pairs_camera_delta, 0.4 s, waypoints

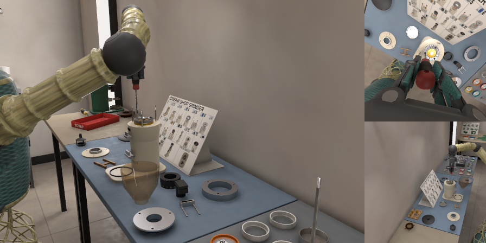R -194 -193 1359, 1 97 26, 71 18 -68, 30. Base. Camera 594, -1 -96 -27

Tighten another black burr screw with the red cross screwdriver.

position x=+0 y=-1 z=+0 rotation rx=-0.3 ry=-31.4 rz=-8.7 grip=-30 | base forward=+0 left=+0 turn_left=+0.0
